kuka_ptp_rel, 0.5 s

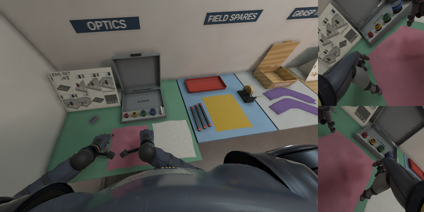R joints -7 4 -58 113 -33 -83 52, 307 44 852, 0 0 -100, 100 4 0, 71, tips 15 -12 123, 15 104 124, 6 44 74, -9 40 67, -21 39 59. L joints -23 58 -28 130 1 -52 55, 316 251 851, -1 0 -100, -99 14 1, 72, tips 15 12 123, 15 -105 124, 6 -44 74, -10 -40 66, -21 -39 60. Torso joints 810. Base. Head -9 57. Camera 119 -11 1508, 54 -9 -84, -16 -99 0

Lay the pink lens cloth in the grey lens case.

R: PTP_REL {A1 -0.19, A2 0.22, A3 0.15, A4 -1.71, A5 -0.11, A6 1.75, A7 0.99}
R: GRIP(56.2)
R: SET_thumb({thumb_x 0.2, thumb_y 7.0, thumb_z 1.8})
R: SET_index({index_x -0.4, index_y -12.0, index_z 1.5})
R: SET_middle({middle_x 0.0, middle_y -1.0, middle_z 0.1})
R: SET_ring({ring_x -1.0, ring_y -0.1, ring_z -1.0})
L: PTP_REL {A1 0.37, A2 -1.28, A3 -0.67, A4 -2.02, A5 -0.72, A6 1.23, A7 -0.49}
L: GRIP(56.5)
L: SET_thumb({thumb_x 0.5, thumb_y -9.4, thumb_z 1.5})
L: SET_index({index_x -0.2, index_y 9.2, index_z 1.9})
